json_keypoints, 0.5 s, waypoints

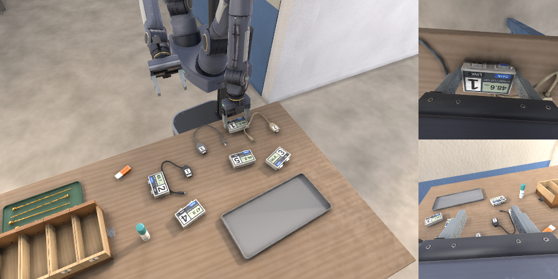R 365 411 1065, 16 94 -30, 98 -18 -3, 82. L 120 476 825, 2 17 -99, -99 11 0, 89. Camera 577 1083 1665, -29 -54 -79, -88 48 0
{"right": {"points": [345.5, 298.4, 1100.8, 315.1, 420.4, 1066.3, 415.3, 401.8, 1063.0]}, "left": {"points": [118.0, 455.1, 943.2, 65.9, 481.5, 825.0, 174.4, 469.6, 825.0]}}

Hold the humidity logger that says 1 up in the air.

{"right": {"points": [345.2, 297.3, 1101.2, 314.8, 419.4, 1066.8, 415.0, 400.8, 1063.5]}, "left": {"points": [149.6, 469.6, 1012.4, 109.2, 504.4, 894.0, 203.2, 471.4, 894.1]}}
